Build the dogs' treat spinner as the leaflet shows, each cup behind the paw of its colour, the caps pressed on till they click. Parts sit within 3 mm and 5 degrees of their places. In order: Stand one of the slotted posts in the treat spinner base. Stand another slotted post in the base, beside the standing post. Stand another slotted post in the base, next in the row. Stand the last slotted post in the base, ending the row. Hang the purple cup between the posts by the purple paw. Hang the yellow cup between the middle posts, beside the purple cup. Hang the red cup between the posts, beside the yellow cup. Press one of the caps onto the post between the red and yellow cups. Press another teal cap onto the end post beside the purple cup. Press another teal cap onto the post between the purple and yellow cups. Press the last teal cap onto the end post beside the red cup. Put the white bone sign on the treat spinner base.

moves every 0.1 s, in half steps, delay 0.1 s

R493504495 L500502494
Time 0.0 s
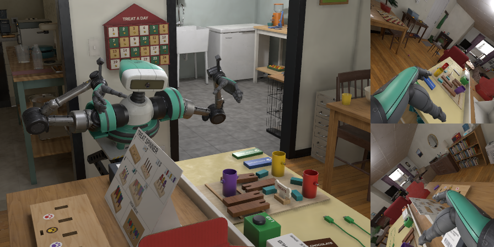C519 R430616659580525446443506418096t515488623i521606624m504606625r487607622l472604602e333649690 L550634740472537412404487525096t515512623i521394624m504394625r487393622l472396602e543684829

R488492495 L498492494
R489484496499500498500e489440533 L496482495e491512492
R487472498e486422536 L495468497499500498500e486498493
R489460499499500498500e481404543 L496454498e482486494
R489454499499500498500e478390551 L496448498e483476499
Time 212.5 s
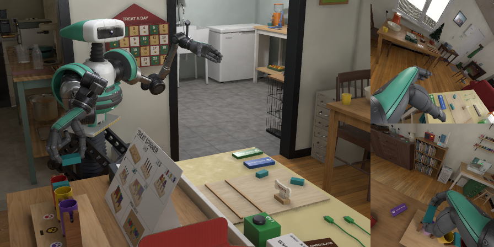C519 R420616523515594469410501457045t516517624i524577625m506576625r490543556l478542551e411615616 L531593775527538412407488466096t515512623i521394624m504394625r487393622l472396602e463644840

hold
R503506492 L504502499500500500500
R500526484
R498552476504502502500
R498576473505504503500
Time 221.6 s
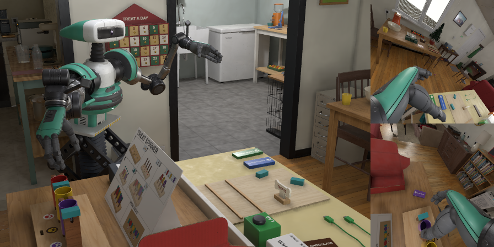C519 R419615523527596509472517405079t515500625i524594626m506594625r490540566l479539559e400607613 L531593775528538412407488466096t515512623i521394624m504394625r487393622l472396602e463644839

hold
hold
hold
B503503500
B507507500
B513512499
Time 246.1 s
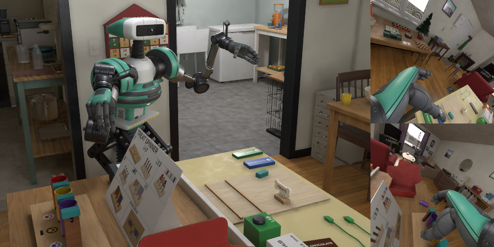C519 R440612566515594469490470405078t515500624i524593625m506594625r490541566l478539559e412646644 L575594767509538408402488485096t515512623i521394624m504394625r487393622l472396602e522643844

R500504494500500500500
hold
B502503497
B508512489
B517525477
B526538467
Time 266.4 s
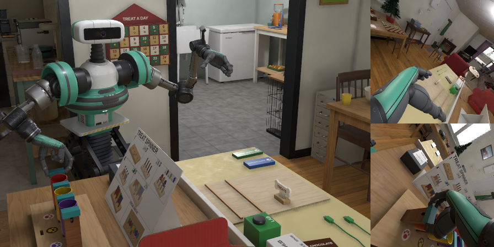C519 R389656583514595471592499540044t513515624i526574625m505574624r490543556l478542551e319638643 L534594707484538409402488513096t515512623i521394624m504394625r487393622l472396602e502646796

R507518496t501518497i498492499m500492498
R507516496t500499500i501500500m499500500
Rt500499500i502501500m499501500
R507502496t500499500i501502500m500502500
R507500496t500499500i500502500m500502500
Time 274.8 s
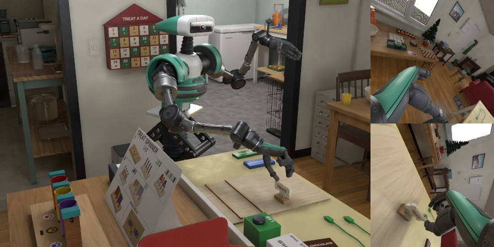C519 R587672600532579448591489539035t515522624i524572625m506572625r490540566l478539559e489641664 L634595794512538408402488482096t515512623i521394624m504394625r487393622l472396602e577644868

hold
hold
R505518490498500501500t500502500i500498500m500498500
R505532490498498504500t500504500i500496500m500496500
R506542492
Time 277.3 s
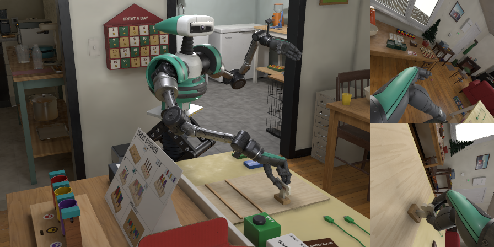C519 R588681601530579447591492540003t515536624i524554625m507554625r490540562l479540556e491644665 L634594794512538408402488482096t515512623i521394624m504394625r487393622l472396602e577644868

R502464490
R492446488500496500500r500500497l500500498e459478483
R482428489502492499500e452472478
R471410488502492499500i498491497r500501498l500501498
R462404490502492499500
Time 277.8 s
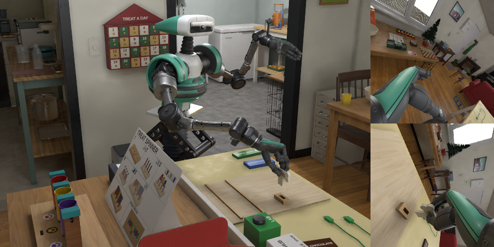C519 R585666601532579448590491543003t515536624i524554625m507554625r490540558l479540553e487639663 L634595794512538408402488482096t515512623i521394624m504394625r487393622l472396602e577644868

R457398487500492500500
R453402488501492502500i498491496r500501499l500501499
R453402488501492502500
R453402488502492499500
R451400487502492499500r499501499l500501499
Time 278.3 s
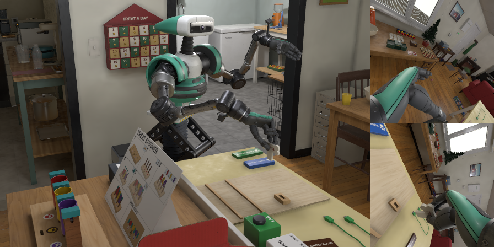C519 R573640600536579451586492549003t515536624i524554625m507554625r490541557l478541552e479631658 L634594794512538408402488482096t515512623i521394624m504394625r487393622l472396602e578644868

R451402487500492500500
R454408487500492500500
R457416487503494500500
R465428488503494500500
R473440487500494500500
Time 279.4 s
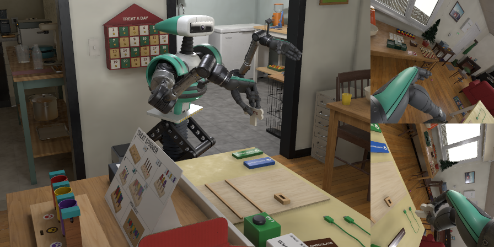C519 R558610599541579454582491557003t515536624i524554625m507554625r490542556l478542551e478618656 L634595794512538408402488482096t515512623i521394624m504394625r487393622l472396602e578644868

R504502489
R504500489
R504500489
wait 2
B499498499
B496494497
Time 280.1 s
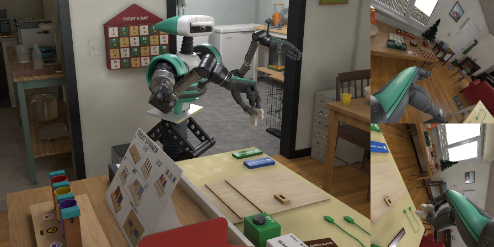C519 R558610599541579454582491557003t515536624i524554625m507554625r490542556l478542551e478617656 L634595794512538408402488482096t515512623i521394624m504394625r487393622l472396602e578644868

B490486495
B485478492
B480471489
R493502485502500499500 B476466486
R500502487 B473462484
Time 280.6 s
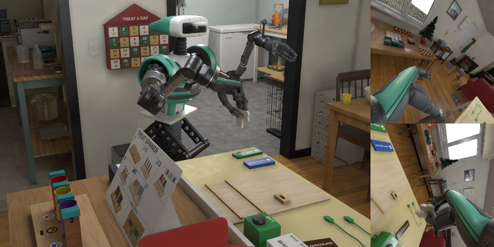C519 R543609592539579453583491555003t515536624i524554625m507554625r490542556l478542551e467617651 L624595785510538408402488485096t515512623i521394624m504394625r487393622l472396602e571644862

B471459483
B469457483
B469457483
B470458483
Rt503518493r500501500 B472460483
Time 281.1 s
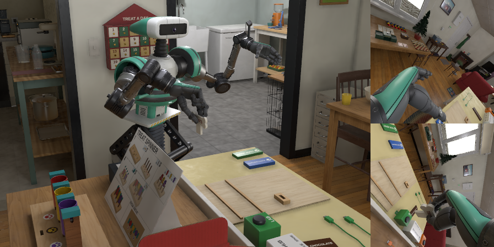C519 R507610578537579451586491550003t515536624i524554625m507554625r490542556l478542551e436617642 L599594766504538408401488490096t515512623i521394624m504394625r487393622l472396602e552644847

B475464485
B479469487
B483475490
B488480491
B495486492
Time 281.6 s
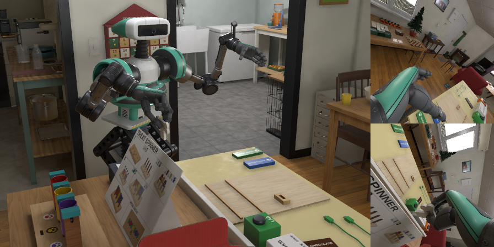C519 R480610570535579450588490546003t516537624i524554625m507554625r490543556l478542551e411617637 L579593754501538408401489494096t515512623i521394624m504394625r487393622l472396602e535644836

B499491495
L529514496 B498492497
B494488496
B489480494
B484472491
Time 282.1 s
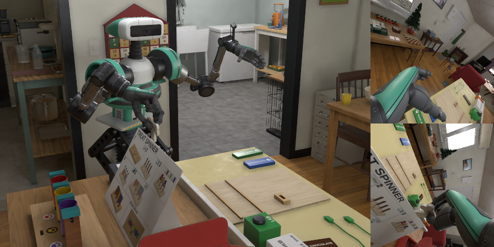C519 R473609566533579449589492544003t516537624i524554625m507554625r490543556l478542551e405617634 L577595747498538408401487497096t515512623i521394624m504394625r487393622l472396602e531646829

B481466489
R497508484 B479461486
B478458485
B477455484
B477454483
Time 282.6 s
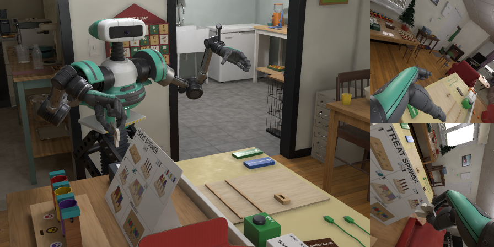C519 R443610555531579447591491540003t516537624i524554625m507554625r490543556l478542551e381617627 L556595731494538408401488501096t515512623i521394624m504394625r487393622l472396602e516646817

B477454483
B478457484
B480460486
B482465487
B485471489
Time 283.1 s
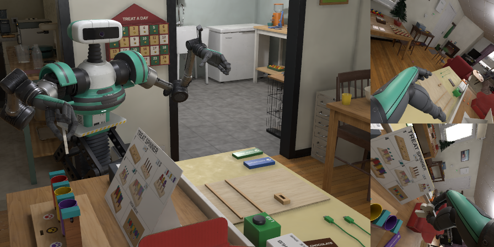C519 R409610544528579446593491535003t516537624i524554625m507554625r490543556l478542551e351617619 L531594713489538408401488507096t515512623i521394624m504394625r487393622l472396602e496646801

B489478492
B493485495
hold
hold
hold
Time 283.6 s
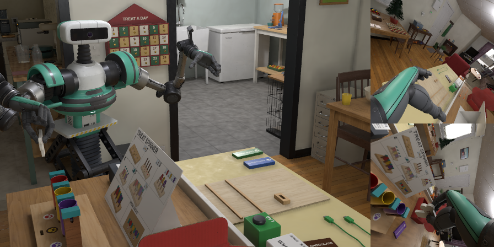C519 R396610540527579445594491533003t516537624i524554625m507554625r490543556l478542551e337617616 L521594707487539409401488509096t515512623i521394624m504394625r487393622l472396602e487646795

R505500493
hold
hold
hold
hold
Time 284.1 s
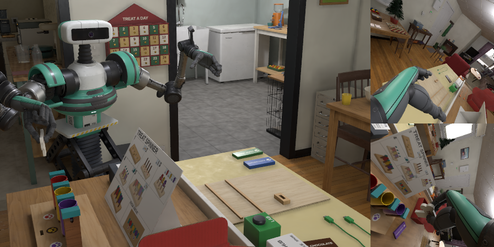C519 R396610540527579445594491533003t516537624i524554625m507554625r490543556l478542551e337617616 L522594707487538409401488509096t515512623i521394624m504394625r487393622l472396602e487646795

hold
R488530495500498500500 L505504496500500500500
R472560498500496500500
R462590499500496503500
R465602499500494503500
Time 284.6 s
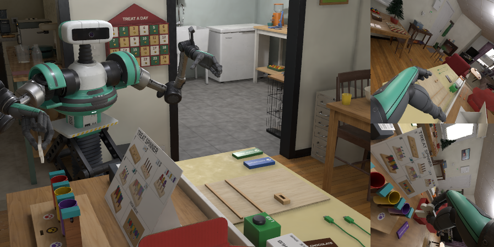C519 R393617542527579445593491535003t516537624i524554625m507554625r490543556l478542551e333620618 L522595707487538409401488509096t515512623i521394624m504394625r487393622l472396602e487646795

R473612497 L503500497
R479616494500494500500
R486618493501494502500
R488618492501496502500
R489616491501498502500
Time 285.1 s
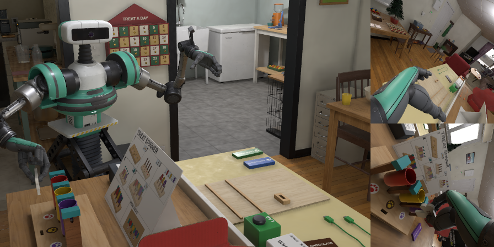C519 R387646544529579447592493540003t516537624i524554625m507554625r490543556l478542551e321629625 L522595708487538409401488509096t515512623i521394624m504394625r487393622l472396602e487646795

R491614489501498502500
R496602490501498502500
R498588491
R499572490
R499558490e471510522
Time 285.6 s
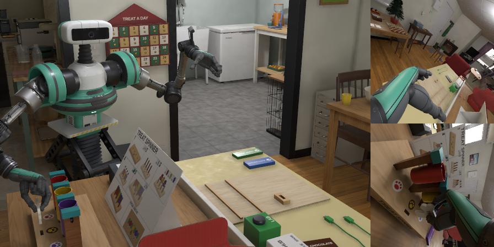C519 R385670544529580447591494541003t516537624i524554625m507554625r490543556l478542551e321639629 L522595708487538409401488509096t515512623i521394624m504394625r487393622l472396602e487646795

R501536492
hold
hold
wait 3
R503506492
R502506493
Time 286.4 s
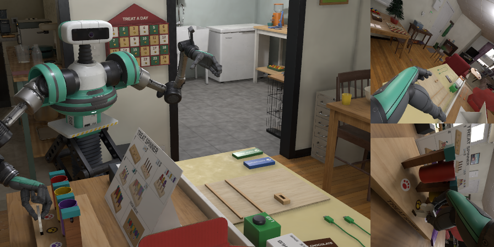C519 R385675544529580447591494541003t516537624i524554625m507554625r490543556l478542551e321641629 L522595708487538409401488509096t515512623i521394624m504394625r487393622l472396602e487646795

R502506493
hold
hold
hold
R502508490500498500500
R499512490501496502500
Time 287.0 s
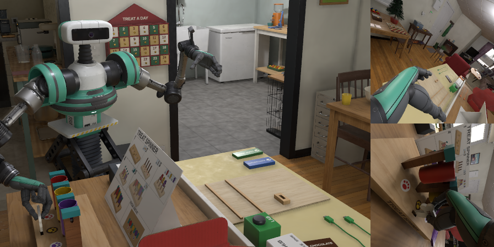C519 R385675544529580447591494541003t516537624i524554625m507554625r490543556l478542551e321641629 L522595708487538409401488509096t515512623i521394624m504394625r487393622l472396602e487646795

R499518490
R501522489
R502522490
R501522492
R501526492
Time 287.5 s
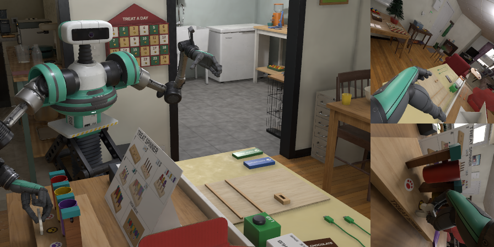C519 R385679544530580448590494543003t516537624i524554625m507554625r490543556l478542551e323642629 L522595708487538409401488509096t515512623i521394624m504394625r487393622l472396602e487646795

R501528492
R501526492
R499522490
R501518492
R501516492
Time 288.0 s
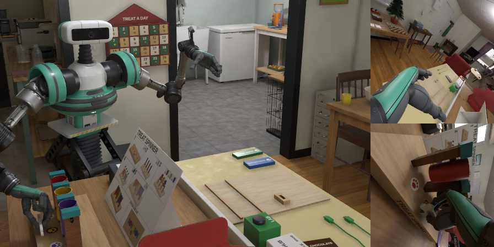C519 R385683544530580448590494543003t516537624i524554625m507554625r490543556l478542551e324643630 L522595708487538409401488509096t515512623i521394624m504394625r487393622l472396602e487646795

hold
hold
hold
R501504492t501509497i499496498m499496498
Rt501500500i500499500m500499500
Rt500499500i500501500m500501500
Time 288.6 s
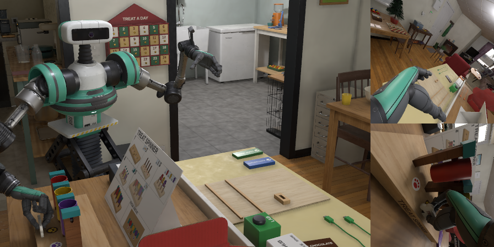C519 R385684544530580448590494543003t516536624i524555625m507555625r490543556l478542551e324644630 L522595708487538409401488509096t515512623i521394624m504394625r487393622l472396602e487646795

R501504492t500499500i500502500m500502500
R499504490t500499500i500502500m500503500
Rt500498500i500503500m500503500
R498506489t500492500i500510500m500510500r500499502l501498502
R498504489t499486500i500515500m500514500r500498506l500499502
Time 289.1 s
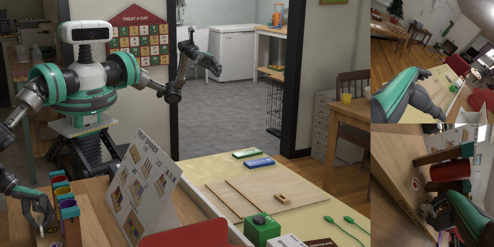C519 R384684544530580448590494543010t516533624i524558625m507558625r490543556l478542551e324644630 L522595708487538409401488509096t515512623i521394624m504394625r487393622l472396602e487646795

R497498487t499482500i499518500m500518500r500499505l500499504
R495490488t499481500i499518500m499518500r500499503l500499503
R494480487t500481500i499518500m499518500r500500502l501498504
R491470487t500481500i500518500m499518500r500500502l501498503
R490460485t500481500i500518500m500518500r500500502l501499504
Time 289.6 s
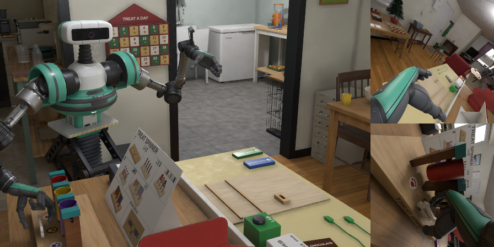C519 R383680543530580448590494543063t515507624i523585626m506585625r490541562l478539556e323642629 L522595708487538409401488509096t515512623i521394624m504394625r487393622l472396602e487646795

R488452486t500484499i500514500m500518500r500500502l500500502
R475440493i500511499m500513500r500500502l500500502
R460434503i500506499r500500502
R451436508503500500500
R454442511504498502500r500499501
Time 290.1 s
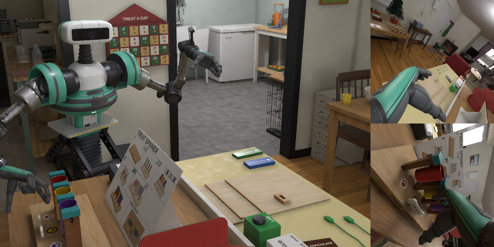C519 R375664544529580448590494542096t515489623i524605625m506606625r490541565l478539560e317636629 L522595707487538409401488509096t515512623i521394624m504394625r487393622l472396602e487646795

R457452511507498502500
R457462511508498503500
R457466511508500503500e463492527
R455468512510500505500e467496526
R455466515511498504500e476506524
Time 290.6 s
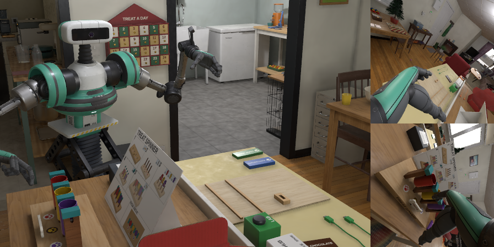C519 R362652550528583452590494542096t515488623i524606624m506606625r490540566l478539560e308629633 L522595707487538409401488509096t515512623i521394624m504394625r487393622l472396602e487646795

R458472515510498502500e480516523
R476484505507500502500e486518520
R495498497
hold
hold
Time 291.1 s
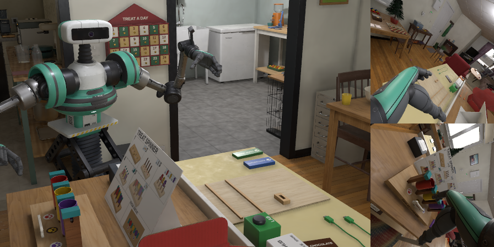C519 R354647554526586457591494542096t515488623i524606624m506606625r490540566l478539560e305627635 L522595708487538409401488509096t515512623i521394624m504394625r487393622l472396602e487646795

R508502493500498500500
R508502493
hold
hold
hold
hold
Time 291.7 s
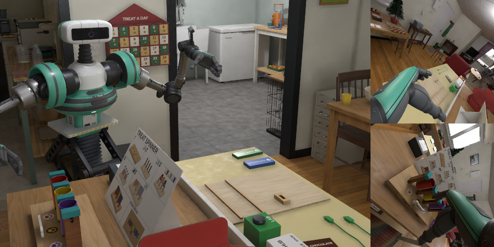C519 R353647554526586457591494542096t515488623i524606624m506606625r490540566l478539560e305627635 L522595708487538409401488509096t515512623i521394624m504394625r487393622l472396602e487646795

hold
hold
hold
hold
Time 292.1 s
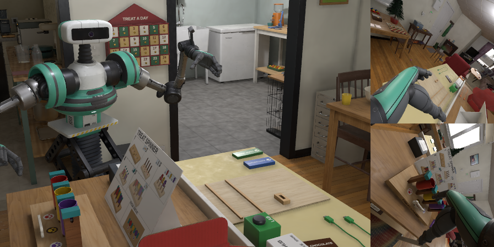C519 R354647554526586457591494542096t515488623i524606624m506606625r490540566l478539560e305627635 L522595708487538409401488509096t515512623i521394624m504394625r487393622l472396602e487646795

hold
hold
hold
hold
hold
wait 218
done
